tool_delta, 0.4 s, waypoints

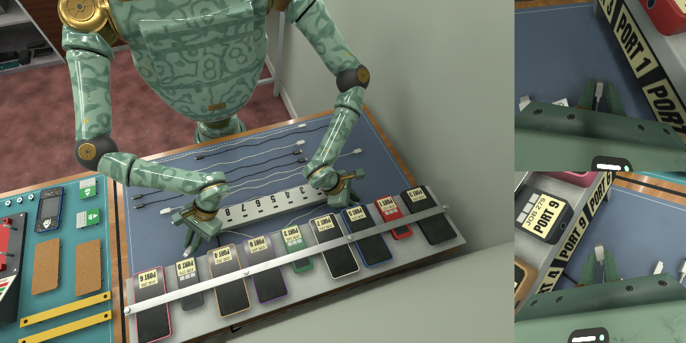R -197 773 173, -38 76 -53, -82 -1 57, 15. L 311 814 320, 70 70 -16, -24 2 -97, 21. Base. Camera 832, -1 88 47, 100 1 0

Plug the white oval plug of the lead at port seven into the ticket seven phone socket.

R500501500501500500485 L490500498500498500501 B500500500
